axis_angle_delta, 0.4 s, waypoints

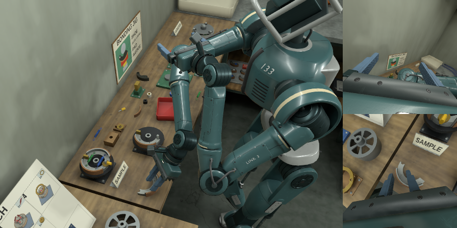R 483 158 872, 55 16 -82, 29 -96 1, 33. L 376 -55 1298, 40 -91 -7, -92 -40 2, 110. Base. Camera 492 860 1888, -8 -71 -70, -99 10 0

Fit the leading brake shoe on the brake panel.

right position: 0.2 0.2 -0.2
left position: 0.0 0.0 0.0
base: 0.0 0.0 0.0
